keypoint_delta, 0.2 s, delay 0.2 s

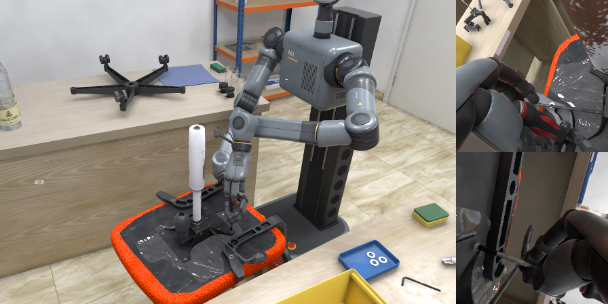R 36 891 963, -32 51 -80, 93 0 -37, 0, tips 16 44 122, 24 52 125, 6 51 124, -12 45 120. L 38 757 954, 2 100 9, 16 -9 98, 44, tips 17 -17 123, 26 -76 124, 6 -77 124, -13 -40 67. Camera 1584, 2 54 84, 100 -3 0

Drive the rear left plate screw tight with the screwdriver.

R500500500t503511495i499490496m500497499r500500500 L500502505498502477504498522t500488500i499512500m500513500r500499501
